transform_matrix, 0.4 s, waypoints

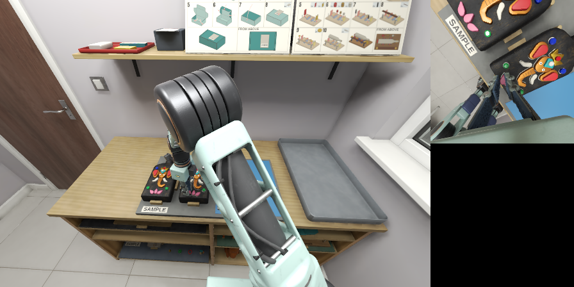R 422 288 108, -1 0 -100, 97 -25 -1, 15. Base. Camera 5 139 734, 77 4 -64, 5 -100 0
matrix: 0.250 0.968 -0.007 0.422 0.968 -0.250 0.000 0.288 -0.001 -0.007 -1.000 0.108; gripper: 0.015
base: 0.000 0.000 0.000

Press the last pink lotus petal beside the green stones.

matrix: 0.258 0.966 -0.007 0.423 0.966 -0.258 0.001 0.288 -0.001 -0.007 -1.000 0.097; gripper: 0.010
